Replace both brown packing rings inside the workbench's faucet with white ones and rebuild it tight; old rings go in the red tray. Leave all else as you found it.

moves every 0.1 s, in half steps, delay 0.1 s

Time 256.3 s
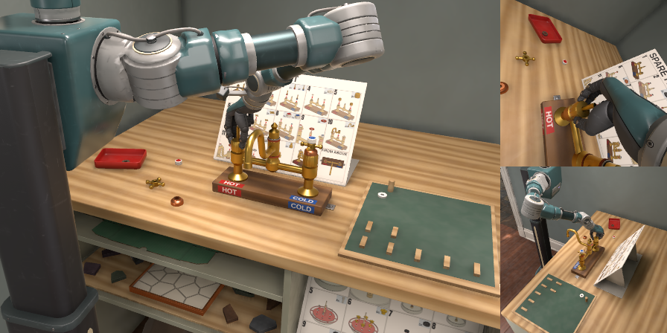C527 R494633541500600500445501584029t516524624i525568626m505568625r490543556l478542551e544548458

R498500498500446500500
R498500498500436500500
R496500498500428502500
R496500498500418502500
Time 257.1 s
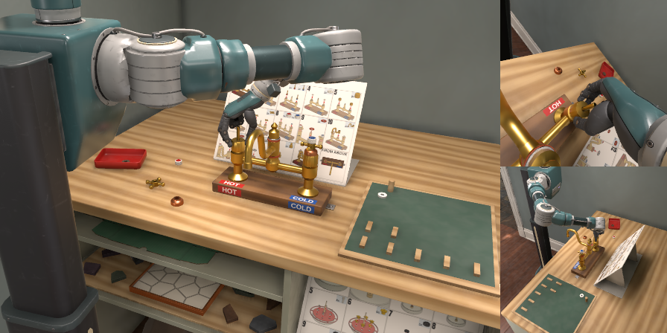C527 R494633541500600500402500482029t516524624i525568626m505568625r490543556l478542551e538559475

R498498498500396500500e451504581
R498498498500396498500
R496498500500394498500e446494571
R498498500500394498500
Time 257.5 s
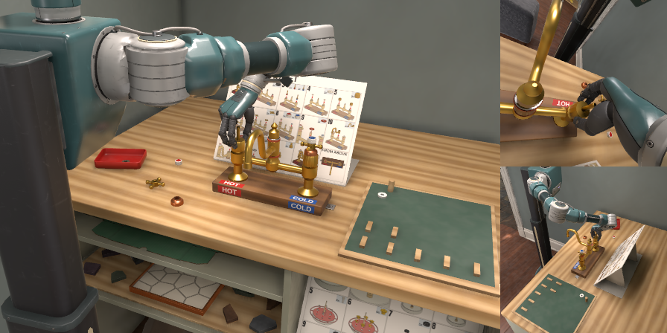C527 R494633541499600501434500425029t516524624i525568626m505568625r490543556l478542551e530560487

R498498498500394498500
R498498498500396498500e464486540
R498498500500396498500
R498498498500418498500
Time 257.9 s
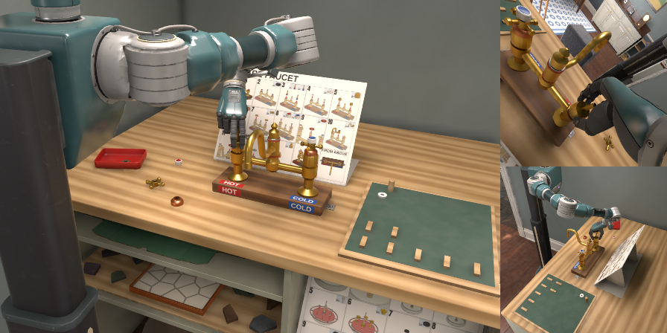C527 R494633541499600500505500400029t516524624i525568626m505568625r490543556l478542551e522558497

R498498498500458498500
hold
hold
Rt500525492i497485495m501490496
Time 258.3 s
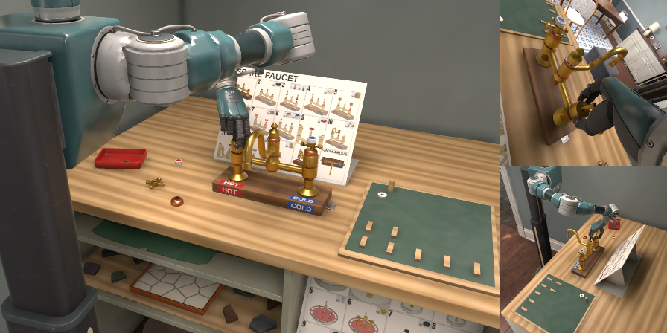C527 R494633541499600500532500405029t516524624i525568626m505568625r490543556l478542551e520556499

Rt500509498i499495499m500496499
Rt500499500i500501500m500501500
Rt500499500i500501500
R498498500t500499500i500502500m500502500
Rt500499500i500502500m500502500
Rt500496500i500506500m500506500r500499501l500499501
Rt499496500i499505500r500497503
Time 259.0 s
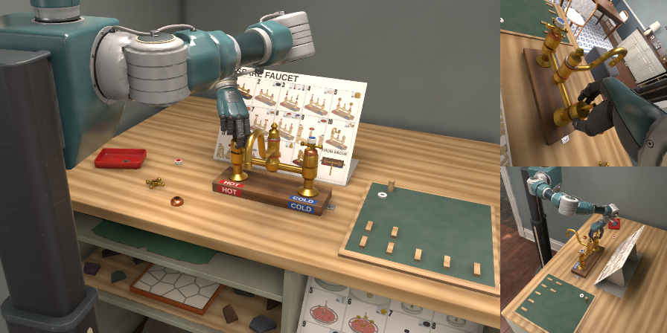C527 R494632541499600500532500405037t516520624i525572626m505572625r490542556l478541551e520556499

Rt499497500m501503500r500498506l500499504
Rt499500500r500499504l501499504
R498498498500506498500r500500503l501499506
R498500498500542498500r500501504e504506496
